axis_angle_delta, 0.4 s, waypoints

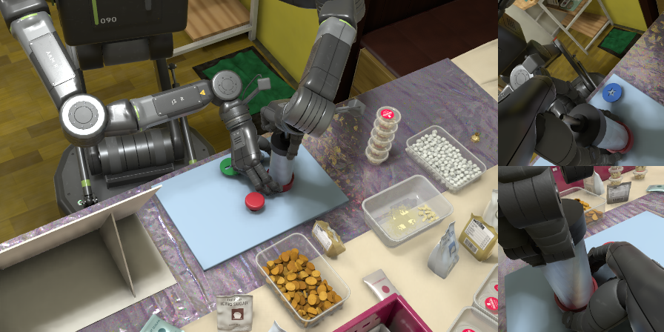R 494 249 28, 36 62 -69, 87 -49 1, 55, tips 15 12 124, 24 82 125, 7 82 125, -10 43 56, -22 42 51. L 498 253 144, -2 -2 -100, 100 -3 -2, 56, tips 15 -11 124, 23 -83 125, 6 -83 125, -10 -43 56, -22 -42 51. Base. Camera 1321 -130 1139, -60 23 -77, 29 96 6

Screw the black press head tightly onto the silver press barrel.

right position: 0.0 0.0 -0.2; rotation: 0.09 0.99 -0.08 0.5; gripper: 4.0; thumb: 0.1 3.3 -0.8; index: -0.1 -1.6 -0.2; middle: -0.1 -1.9 -0.4; ring: 0.0 -0.1 0.0; little: 0.1 -0.1 0.1
left position: -0.1 0.1 0.0; rotation: 0.00 0.00 1.00 48.5; gripper: 6.9; thumb: 0.0 0.6 0.0; index: 0.0 -0.6 0.0; middle: 0.0 -0.6 0.0; ring: 0.0 0.1 0.4; little: 0.0 0.0 0.3
base: 0.0 0.0 0.0
